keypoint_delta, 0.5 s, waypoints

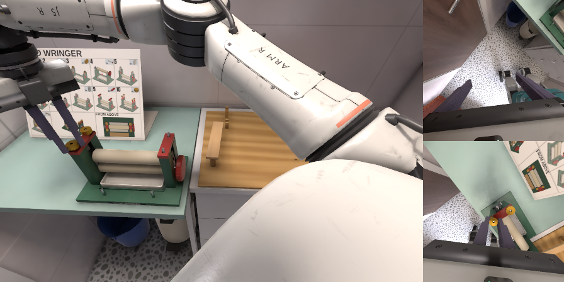R -319 292 317, 1 100 0, 72 0 70, 24. L -389 158 -116, 0 100 0, 67 0 74, 128. Base. Head -48 42. Camera 1335, 0 67 74, 100 0 0

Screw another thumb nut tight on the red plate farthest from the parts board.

R499501500501500544498500459 L499500500
